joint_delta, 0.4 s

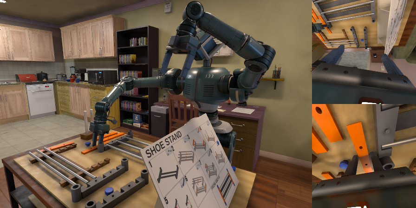R joints 90 48 -111 72 -89 56 -156, 587 -357 26, 24 1 -97, -3 100 0, 38. L joints 115 22 -78 66 -82 100 -152, 557 100 420, 29 -18 -94, 35 93 -7, 110. Torso joints 384. Base. Camera 1092 443 436, -77 -60 -20, -62 79 0

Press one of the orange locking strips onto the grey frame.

R500500500500500501501462 B500500500
